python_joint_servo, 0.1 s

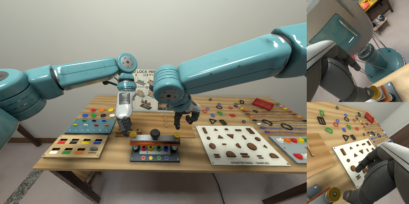R joints 136 15 -113 109 99 -101 151, 472 -122 198, 1 1 -100, 39 -92 0, 29, tips 14 16 124, 16 76 125, 6 44 71. L joints 114 19 -94 77 135 -107 -111, 457 98 198, 0 -1 -100, 99 11 0, 28, tips 16 -16 124, 15 -76 126, 7 -43 72. Torso joints 208. Base. Head 0 35. Camera 199 0 497, 81 0 -58, 0 -100 0
right.servo_j([2.379, 0.257, -1.977, 1.900, 1.735, -1.755, 2.636])
right.gripper.move(0.029)
right.move_thumb(0.014, 0.016, 0.124)
right.move_index(0.016, 0.076, 0.125)
right.move_middle(0.006, 0.044, 0.071)
left.servo_j([1.986, 0.339, -1.649, 1.341, 2.350, -1.860, -1.934])
left.gripper.move(0.028)
left.move_thumb(0.016, -0.016, 0.124)
left.move_index(0.015, -0.076, 0.126)
left.move_middle(0.007, -0.043, 0.072)
torso.move(0.208)
base.move(0.000, 0.000, 0.000)
head.move(-0.001, 0.619)

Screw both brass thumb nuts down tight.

right.servo_j([2.462, 0.399, -2.024, 1.972, 1.724, -1.746, 2.540])
right.move_thumb(0.015, 0.016, 0.124)
right.move_index(0.016, 0.077, 0.125)
right.move_middle(0.006, 0.044, 0.074)
left.servo_j([2.040, 0.490, -1.649, 1.488, 2.391, -1.886, -1.917])
left.gripper.move(0.029)
left.move_thumb(0.015, -0.017, 0.124)
left.move_middle(0.007, -0.043, 0.074)
head.move(-0.002, 0.622)
